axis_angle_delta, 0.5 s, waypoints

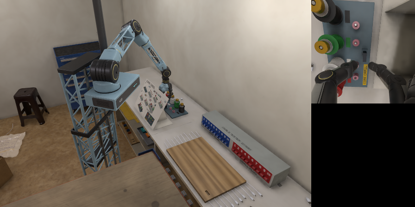R 228 642 107, 0 -1 -100, -70 -72 0, 25, tips 0 -25 176, 30 125 157, 0 23 178, -30 125 157. Base. Camera 759 -1016 1156, -30 79 -53, 94 34 -2

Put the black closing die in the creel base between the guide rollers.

position: 4.6 4.9 7.0; rotation: -0.94 0.17 -0.29 0.2; gripper: 3.5; thumb: 0.0 -0.5 0.0; index: 0.0 0.0 0.0; middle: 0.0 0.4 0.0; ring: 0.0 -0.1 0.0
base: 0.0 0.0 0.0
